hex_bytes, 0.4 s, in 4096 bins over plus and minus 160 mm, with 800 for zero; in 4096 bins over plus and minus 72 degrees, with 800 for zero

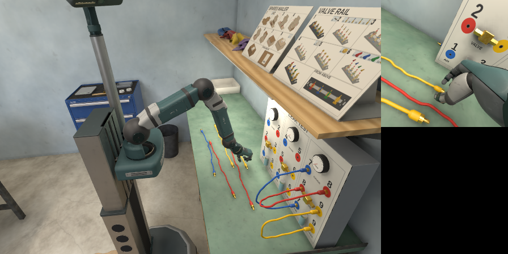R 280 856 986, -1 97 24, 100 0 5, 16, tips 16 26 125, 15 69 126, 6 43 74. Base. Camera 909, -3 52 86, 100 6 0

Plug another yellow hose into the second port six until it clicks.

8918B09C08088017DFF1A7FC84F8008037A8802800800800800800800
